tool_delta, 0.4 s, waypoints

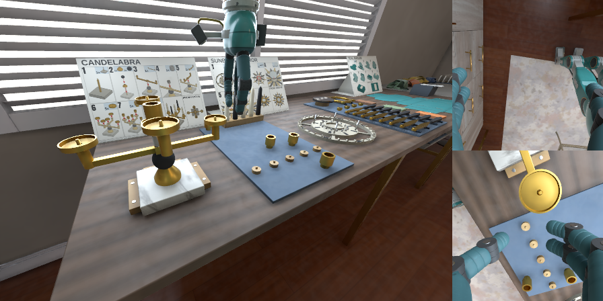R 22 87 353, -1 100 0, -15 0 99, 41, tips 0 -29 145, 12 28 146, -12 28 147. L -452 -120 -257, 0 100 0, 83 0 56, 126, tips 0 75 145, 12 -74 147, -12 -74 147. Base. Head -34 30. Camera 277, 0 50 87, 100 0 0

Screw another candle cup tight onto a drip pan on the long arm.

R404577578500499449499t500500500i500500500m500500500 L500500500500500500500 B500500500
